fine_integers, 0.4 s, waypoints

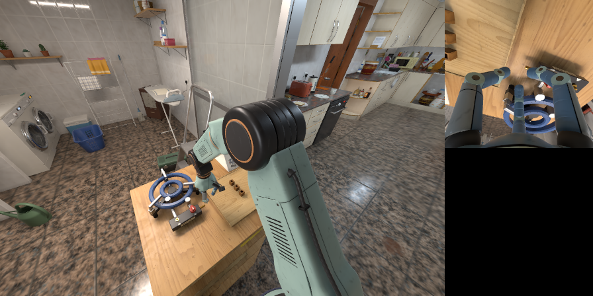R 479 59 109, 1 -5 -100, -1 100 -5, 33, tips 0 -25 147, 20 13 146, -20 12 146. Base. Camera 50 174 713, 74 -33 -59, -41 -91 0
47895,5910,10934,-226,31275,-842,3270,0,-2540,14663,2015,1261,14574,-2038,1246,14599,0,0,0

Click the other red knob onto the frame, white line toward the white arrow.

49136,-7141,10953,6344,30772,-578,3460,0,-2554,14662,2215,1261,14674,-2214,1299,14679,-17,24,1
